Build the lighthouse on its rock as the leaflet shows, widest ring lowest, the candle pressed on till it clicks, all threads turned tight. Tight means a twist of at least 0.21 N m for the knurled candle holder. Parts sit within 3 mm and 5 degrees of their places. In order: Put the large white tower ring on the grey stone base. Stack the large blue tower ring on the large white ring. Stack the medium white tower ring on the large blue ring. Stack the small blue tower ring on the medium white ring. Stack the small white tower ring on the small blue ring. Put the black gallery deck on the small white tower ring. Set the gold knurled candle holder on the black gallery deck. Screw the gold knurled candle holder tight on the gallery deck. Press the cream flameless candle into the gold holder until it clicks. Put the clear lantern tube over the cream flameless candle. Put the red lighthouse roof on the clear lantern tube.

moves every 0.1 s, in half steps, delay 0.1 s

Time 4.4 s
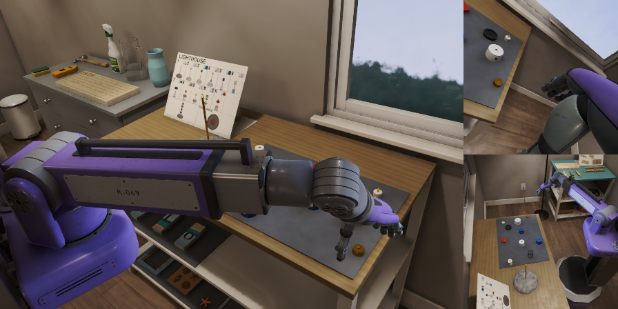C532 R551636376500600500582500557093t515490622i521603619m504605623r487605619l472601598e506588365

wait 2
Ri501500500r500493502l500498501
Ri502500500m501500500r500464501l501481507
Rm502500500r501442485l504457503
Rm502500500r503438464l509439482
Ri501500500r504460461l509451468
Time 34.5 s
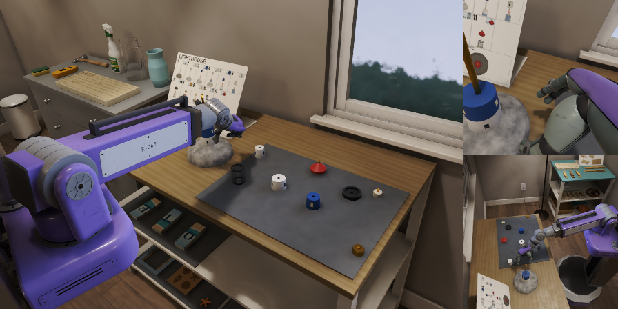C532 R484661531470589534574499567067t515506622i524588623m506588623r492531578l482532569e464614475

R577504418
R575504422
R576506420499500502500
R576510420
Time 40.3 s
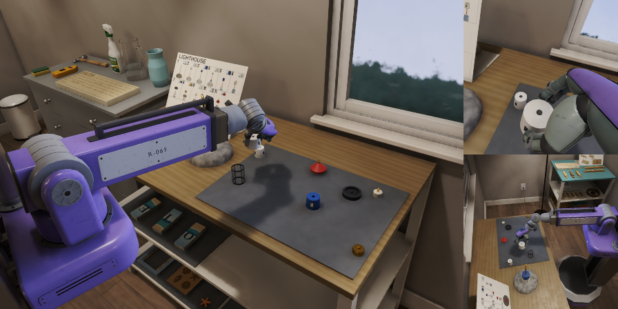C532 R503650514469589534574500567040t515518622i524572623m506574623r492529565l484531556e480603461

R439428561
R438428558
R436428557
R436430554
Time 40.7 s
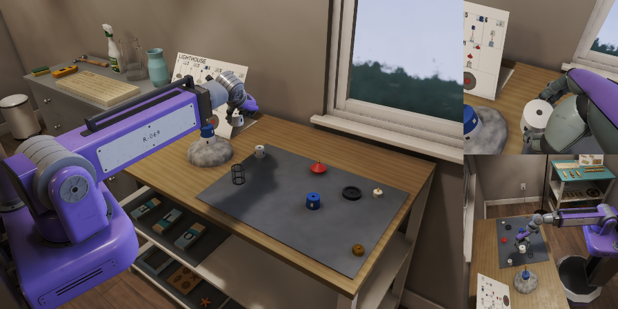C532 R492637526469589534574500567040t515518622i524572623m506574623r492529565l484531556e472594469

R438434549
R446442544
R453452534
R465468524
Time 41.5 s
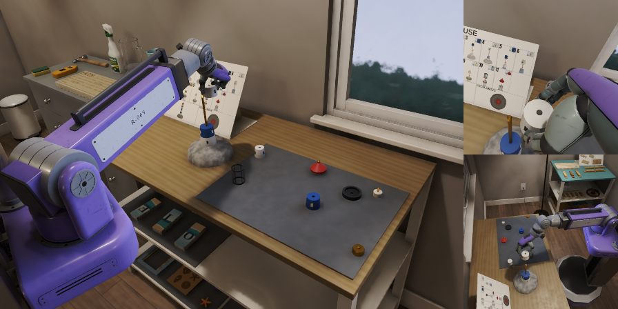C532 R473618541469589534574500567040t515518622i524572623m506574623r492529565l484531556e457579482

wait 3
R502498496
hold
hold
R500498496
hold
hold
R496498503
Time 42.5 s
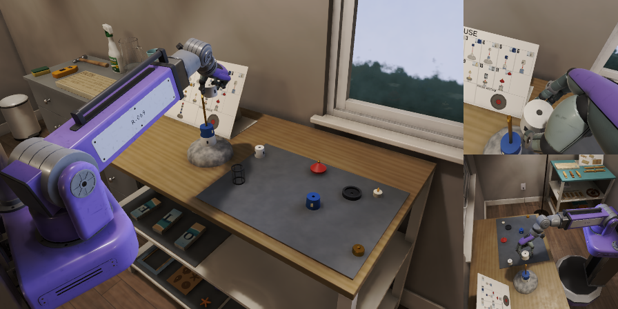C532 R473618541469588535574500567040t515518622i524572623m506574623r492529565l484531556e457580482

R489498508
R482498518498500499500
R476498524
R473500526499500497500
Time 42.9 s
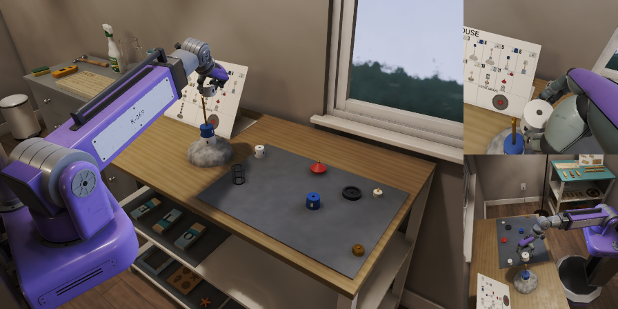C532 R471618544469589534574500567040t515518622i524572623m506574623r492529565l484531556e454579485

R475502523499500497500
R479504518
R487504511
R493506505
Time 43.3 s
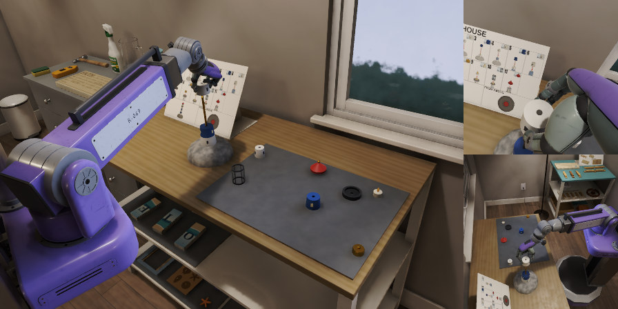C532 R466619549470589533574500567040t515518622i524572623m506574623r492529565l484531556e451580489

R498506499
R499508497
R501508498
R501508498
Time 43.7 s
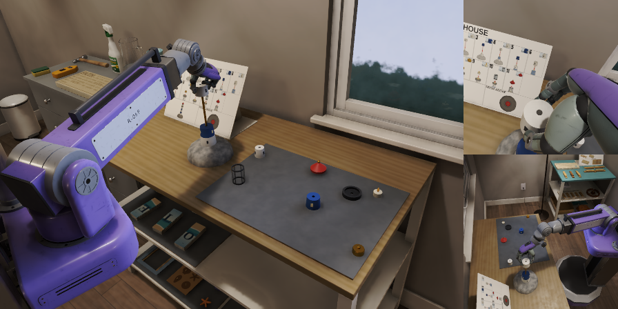C532 R465621550470589533574500567040t515518622i524572623m506574623r492529565l484531556e450582490

R502508496
hold
hold
hold
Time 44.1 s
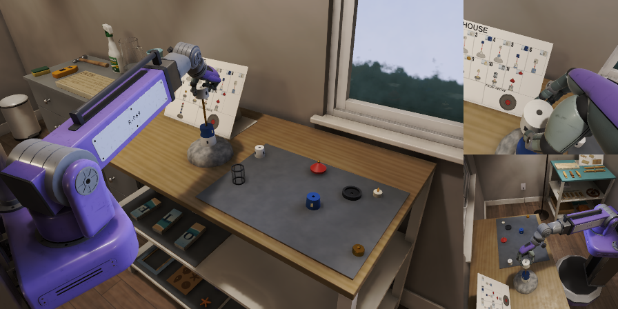C532 R465623550470589533574500567040t515518622i524572623m506574623r492529565l484531556e451583489

R499518497
R499538497
R499560497
R501572498
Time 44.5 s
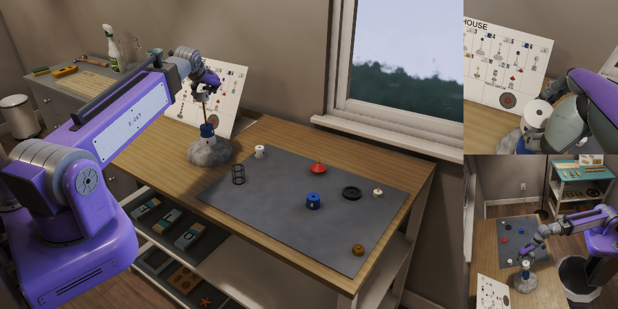C532 R465628550470589533574500567040t515518622i524572623m506574623r492529565l484531556e450589489

R501580498
R502580496
R500568496
R499554497
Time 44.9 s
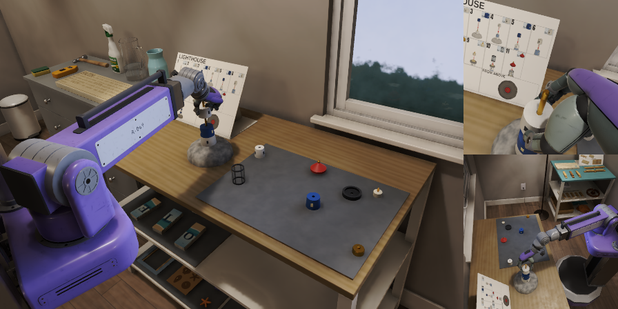C532 R465644550470589533574500567040t515518622i524572623m506574623r492529565l484531556e450600489

R499534497
R501518498
R502506496
Rt501513498i499493499
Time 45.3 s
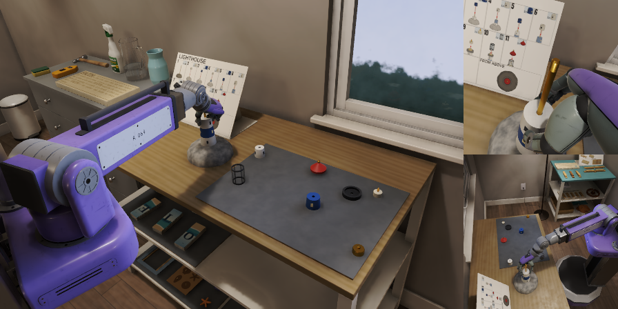C532 R465653550470589534574500567040t515518622i524572623m506574623r492529565l484531556e450607489

R499500497
hold
Rt501510498i499495499m500493498
Rt500503500i500498500m500498500r500500499l500500501
R501498498t500499500i500501500m500501500r500500501l499500500
Rr499500500l501500500
Rt500499500i500501500m500501500r500500499l501500500
Ri500501500m500501500r500500499l501500500
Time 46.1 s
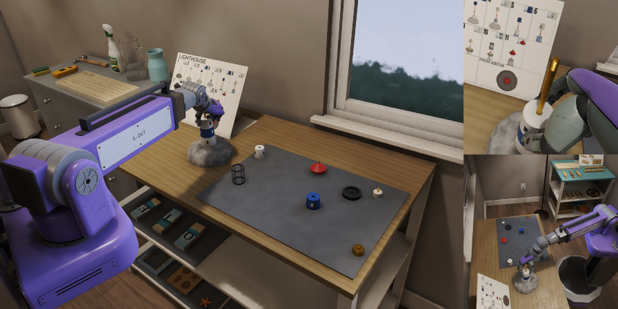C532 R465653550470589533574500567044t515516622i524574623m506576623r492529565l483531556e450607489

Rt500497500i500503500m500503500
hold
Ri500503500m500503500r500500501l500500501
Rt500496500i500507500m500506500r500500503l500500502
R504496493t500495500i500509500m500507500r499502509l499500507
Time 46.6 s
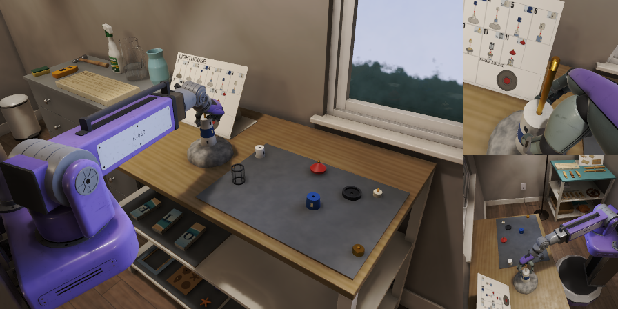C532 R465653550470589533574500567052t515512622i524578623m506580623r492529566l483530557e450607489

R512492486t500497500l500500509
R526494471r499502508l499502510
R545498456r500501505l500502507
R562504442r500501503l500501503
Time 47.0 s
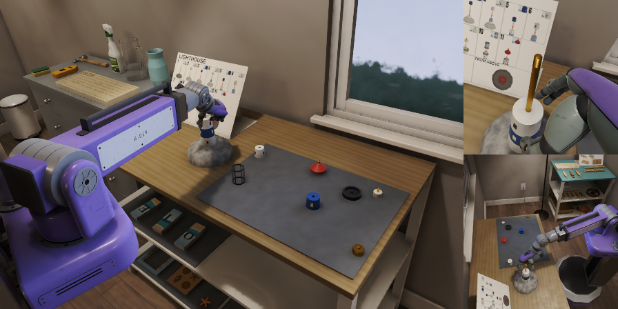C532 R469652546470589533574500567061t515509622i524585623m507585623r491531575l482531566e453606487

R572510431l500501502
R577514425l500501502
R579516422
R577516421
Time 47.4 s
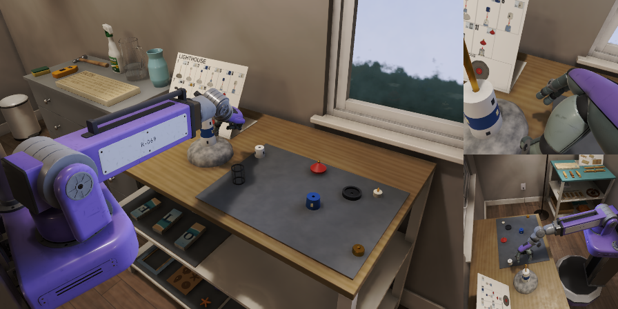C532 R487655529470589534574500567061t515510622i524585623m507585623r491532578l482532569e467609472

R577516421500500500500
R576514420l500500501
R575512417
R573510416
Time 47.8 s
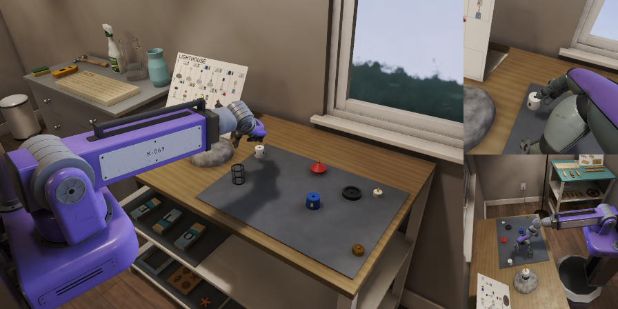C532 R503658512469589534574500567061t515510622i524585623m507585623r491532578l482532570e480612459

R572510418l500500501
R573510416500500500500
R573512416
R573512416
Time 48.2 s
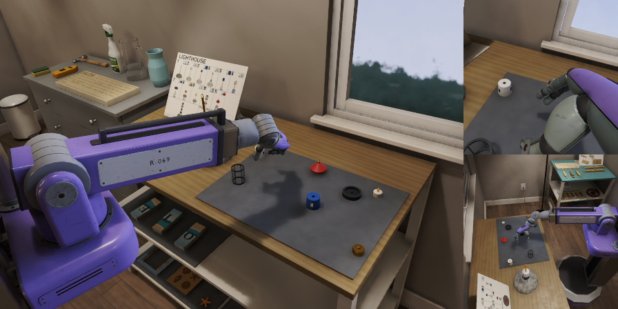C532 R516660497469589534574499567061t515510622i524585623m506585623r491532578l482532570e490613448

R572514418
R571516420
R574518419499500502500
R573520421
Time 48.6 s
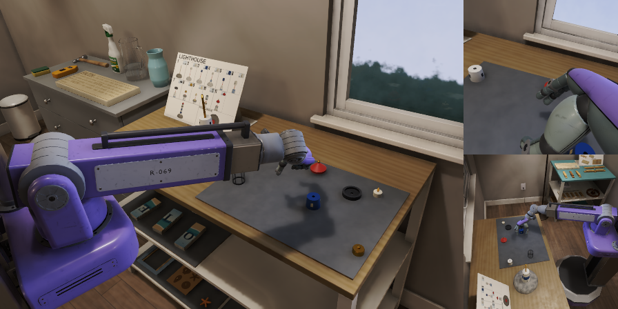C532 R532664480469589535574500568061t515510622i524585623m507585623r491532578l482532570e504616435

R570524426
R565526432
R554524445
R542520459
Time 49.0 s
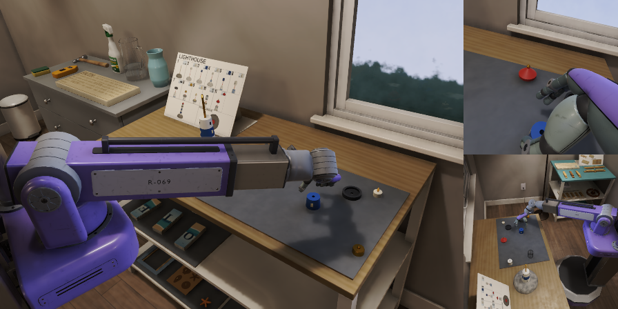C532 R546669465468588535574500568061t515510622i524585623m506585623r491532578l482532570e519621422

R528516472
R515512483
hold
R501500498
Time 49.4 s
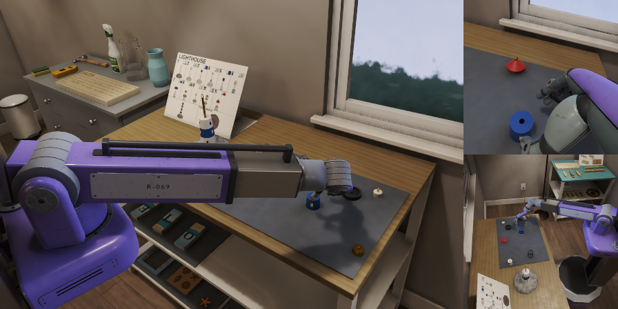C532 R552672459468588534574500568061t515510622i524585623m506585623r491532578l482532570e525624417

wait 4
R497498501
hold
hold
hold
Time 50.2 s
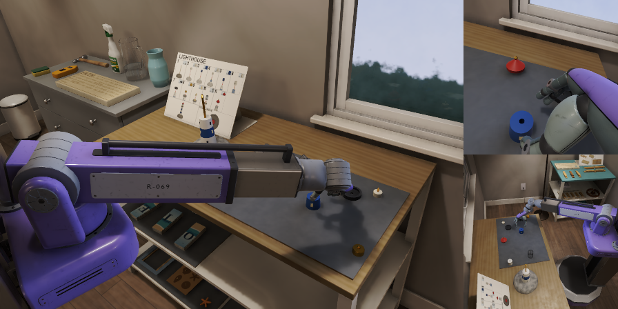C532 R552672460468588534574500568061t515510622i524585623m506585623r491532578l482532570e525624417

R489512508t500503500i500496500m500497500
R480526517t500505500i500494500m500495500
R479536518i500495500
R483538516m500497500
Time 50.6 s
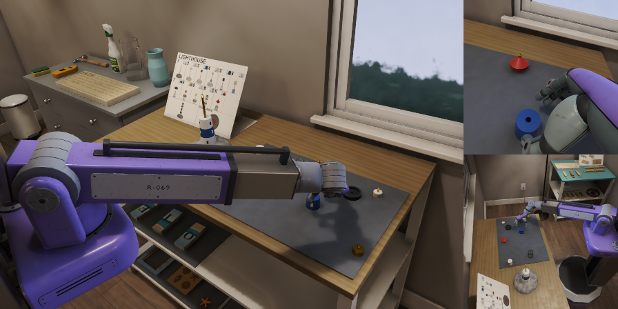C532 R549677462468588534574500568053t515513622i524580623m506581623r491532578l482532570e523628420

R488534510t500501500i500498500
R495522504t500505499i500496500m500497499r500499497l501500498
R500510500t500499500i500501500m500499500r500499500l500500501
Rt500501500i500499500m500499500l500500501
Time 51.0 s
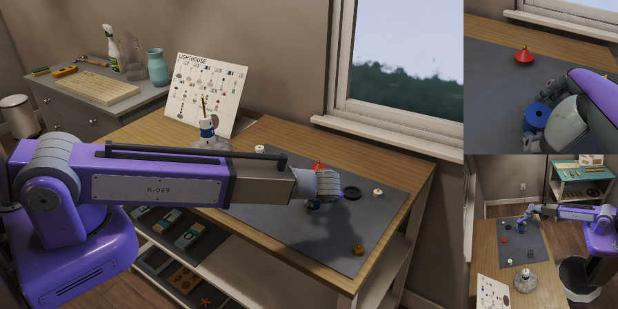C532 R548683464468588534574500568047t516517622i524578623m506579622r492531577l482532569e522633421

Rt499498500i500502500m500501500r500500501
Rm500501500
Rt500501500i500498500m500499500
Rt500503500i500495500m500496500
hold
Rt500503500i500495500m500496500
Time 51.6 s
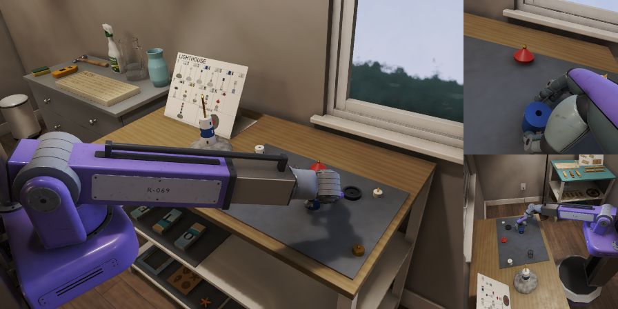C532 R548683464468588534574500568044t515517622i524575623m506576622r492531578l482532570e522633421

Rt500503500i500495500m500496500
Ri500495500m500496500
Rt500503500i500495500m500496500
Rt500499500m500496500
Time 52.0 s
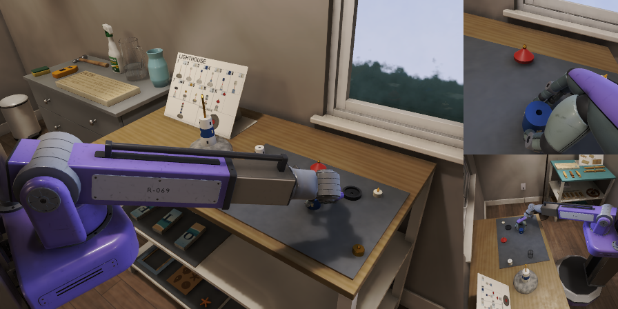C532 R548683464468588534574500568038t515519622i524571623m506573623r492531578l482532570e522633421

Rt500503500i500498500m500499500
Rt501509498i499497499m500498499r500500497l501500498
Rt501516497i499495499m500496499r500499496l502499496
Ri499494499r500499496
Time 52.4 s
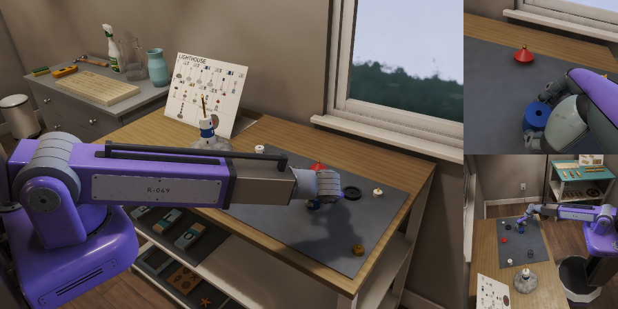C532 R548683464468588534574500568036t515520622i524570623m506572623r492531576l482532568e522633421

Rt501514497i499492499m500493498r500499496l502499496
Ri499491499r500499496l501499496
Rr500499496l501499496
Rr500499496l501499496
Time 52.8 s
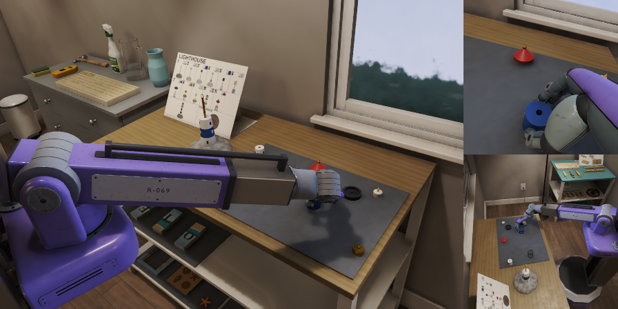C532 R548683464468588534574500568035t515521622i524570623m507572623r492530573l483530564e522633421

Rr500499496l501500496
R497496501m499493498r500499496
R492484507r500499496
R484470514r500499496l500501498
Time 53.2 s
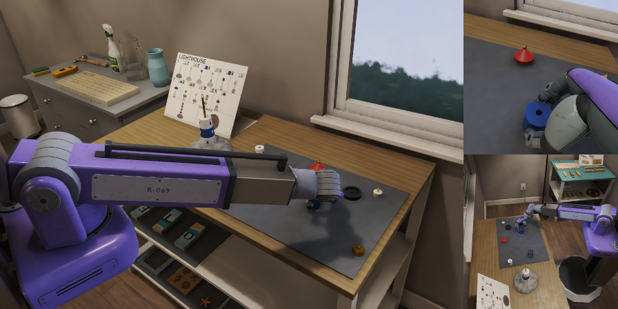C532 R547682464468588534574500568035t515521622i524570623m506572623r492528568l484530559e521632421

R468454531
R455444547
R447440558r500500497
R443442565502500501500
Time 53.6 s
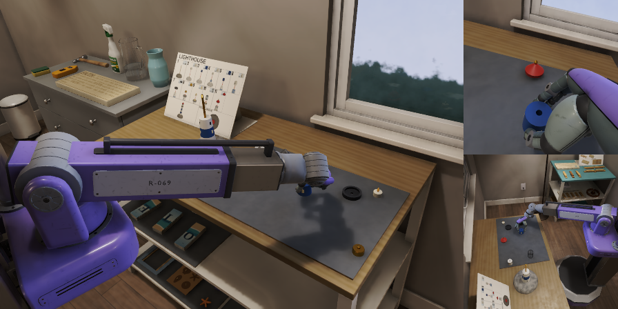C532 R539671474469589534574500567035t515521622i524570623m506572623r492528566l483531557e513622429

R442442569
R441442571
R442446569
R440446568
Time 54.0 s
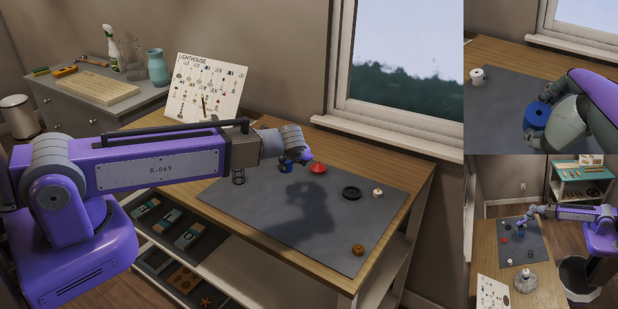C532 R527659489468589534574500567035t515521622i524570623m506572623r492528565l483531557e501612440

R439446570
R437446569
R438446567
R438446567
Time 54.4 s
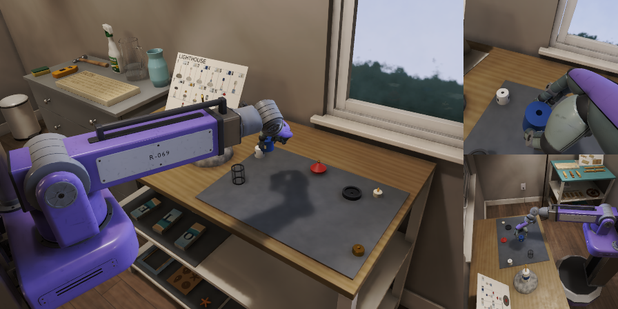C532 R513648504468589534574500567035t515521622i524570623m506572623r492528565l483531557e490603452

R436446566
R434446565
R434448562
R434448562
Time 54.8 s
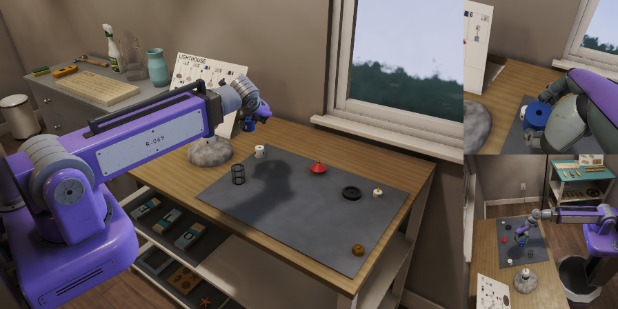C532 R501638516469589534574500567035t515521622i524570623m506572623r492528565l483531557e481597460

R434446562
R432446561
R432450557
R435452552
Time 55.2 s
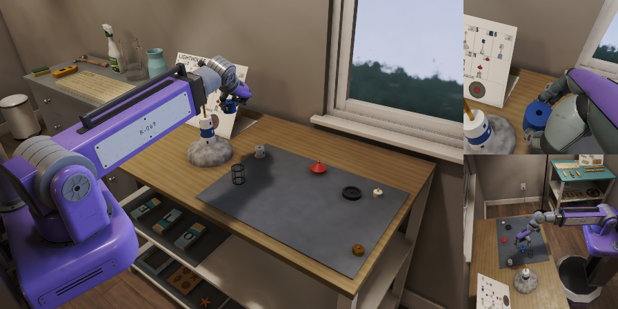C532 R485626531468589534574500567035t515521622i524570623m506572623r492528565l483531557e466586474

R444458543
R454466537
R466476527
R476484517502500501500
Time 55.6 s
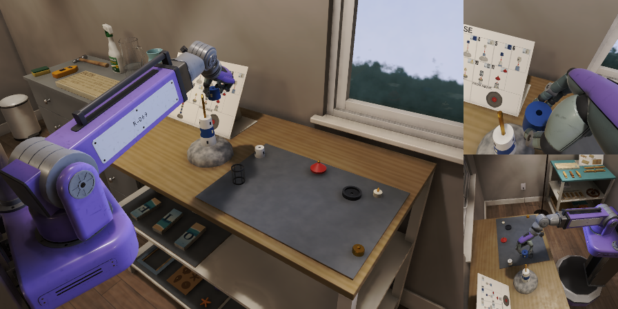C532 R475619539469589534574500567035t515521622i524570623m506572623r492528565l483531557e460581480

R487492507
hold
hold
hold
hold
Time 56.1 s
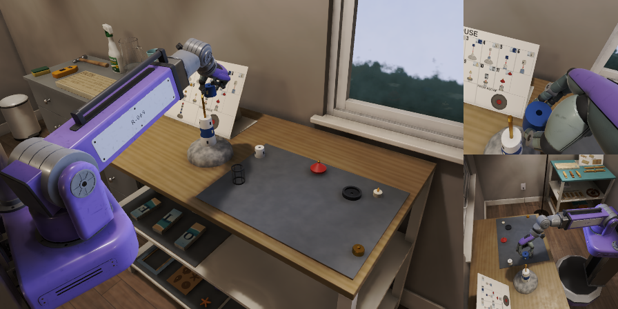C532 R473618541468588535574500567035t515521622i524570623m506572623r492528565l483531557e457580482

hold
R503498495
hold
hold
hold
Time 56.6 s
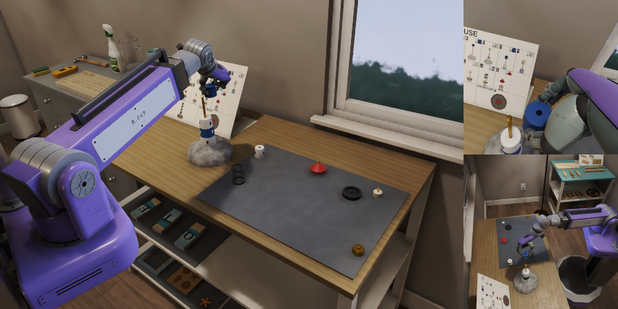C532 R473618541468588535574500567035t515521622i524570623m506572623r492528565l483531557e457580481

R496498503
R489498508
R482498518
R477498522502500501500
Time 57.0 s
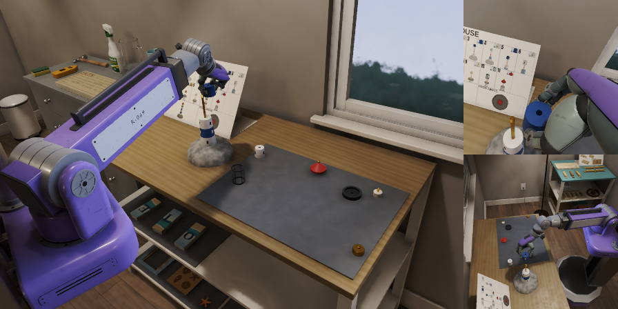C532 R472618542468588535574500567035t515521622i524570623m506572623r492528565l483531557e457580482

R474500525
R475500523
R479502518502500501500
R486504513
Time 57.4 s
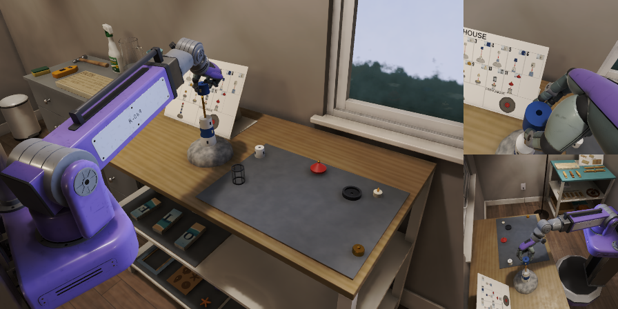C532 R466619549468588536574500567035t515521622i524570623m506572623r492528565l483531557e452580488

R495504506
R498506499
R499508497
R501508498
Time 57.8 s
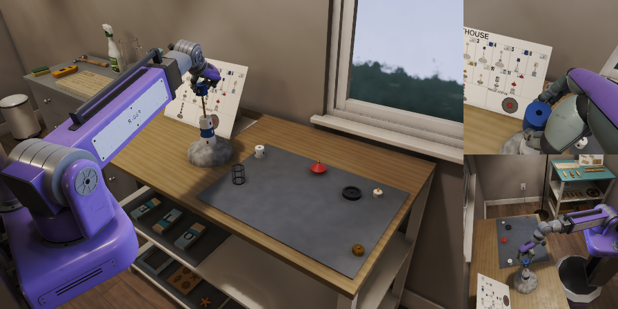C532 R465621550468588536574500567035t515521622i524570623m506572623r492528565l483531557e451582488

R501508498
R502506496
R500504496
R499500497
